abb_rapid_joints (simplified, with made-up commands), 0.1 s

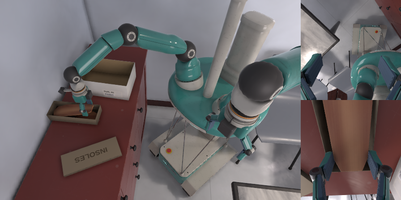R joints 8 50 62 -21 68 45, 606 -309 70, -2 1 -100, -71 -70 1, 61. L joints -8 11 66 -20 105 3, 427 292 404, 0 0 -100, 0 -100 0, 96. Torso joints 506. Camera 744 375 910, -39 -49 -78, -78 62 0
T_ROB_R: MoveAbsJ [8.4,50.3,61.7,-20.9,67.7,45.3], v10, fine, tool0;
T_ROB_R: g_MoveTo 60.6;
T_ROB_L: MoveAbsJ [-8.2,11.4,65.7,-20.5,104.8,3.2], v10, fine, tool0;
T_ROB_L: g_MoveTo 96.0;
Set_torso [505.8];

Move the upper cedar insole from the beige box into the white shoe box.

T_ROB_R: MoveAbsJ [8.8,50.6,61.2,-21.9,66.5,45.0], v50, fine, tool0;
T_ROB_R: g_MoveTo 51.7;
T_ROB_L: MoveAbsJ [-8.4,11.8,65.3,-20.5,105.0,3.4], v20, fine, tool0;
